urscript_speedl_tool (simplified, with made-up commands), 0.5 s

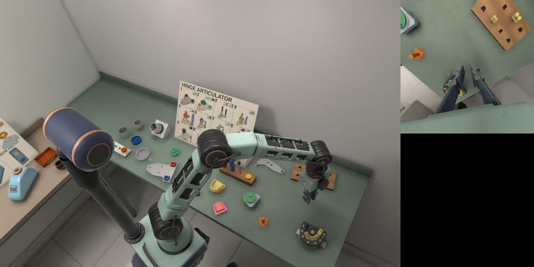R 240 1084 581, -1 100 -1, 84 1 55, 18. Base. Camera 1191, -13 73 67, 98 18 0

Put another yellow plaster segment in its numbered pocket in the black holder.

speedl(in_tool([0.133, 0.138, 0.018, -0.01, -0.01, -0.73]), a=5)
rq_move(222)
set_base([0.000, 0.000, 0.000])
